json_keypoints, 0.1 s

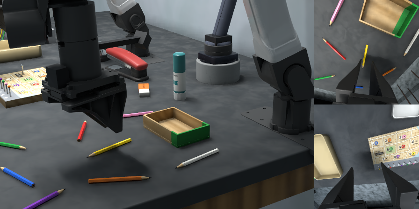R 397 -295 918, -3 -4 -100, -4 100 -4, 75. L 357 217 847, -3 0 -100, -22 97 1, 28. Camera 609 851 1131, -44 -83 -35, -88 48 -3
{"right": {"points": [400.9, -290.0, 1038.3, 399.3, -342.5, 920.4, 395.2, -247.7, 916.5]}, "left": {"points": [359.7, 216.8, 967.1, 351.3, 240.3, 847.3, 362.0, 193.8, 846.9]}}

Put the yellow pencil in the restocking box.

{"left": {"points": [363.3, 215.3, 962.5, 356.6, 238.0, 842.5, 368.1, 191.8, 842.5]}}
